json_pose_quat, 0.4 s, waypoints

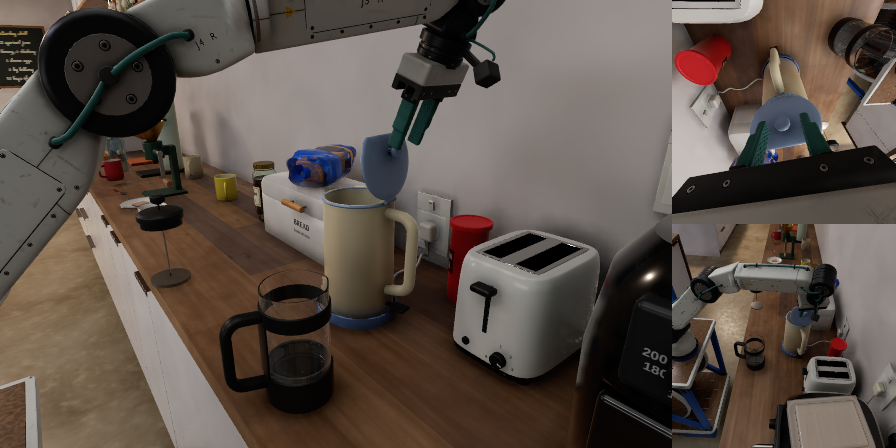R 903 -117 342, -9 38 -92, -98 -22 0, 44. Camera 439 -586 436, 54 77 -34, 81 -58 -2
{"arm": {"position": [0.903, -0.117, 0.342], "rotation": [0.123, -0.766, 0.612, 0.155], "gripper": 0.044}}

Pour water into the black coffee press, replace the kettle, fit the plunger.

{"arm": {"position": [0.836, -0.143, 0.362], "rotation": [0.047, -0.762, 0.643, 0.060], "gripper": 0.110}}
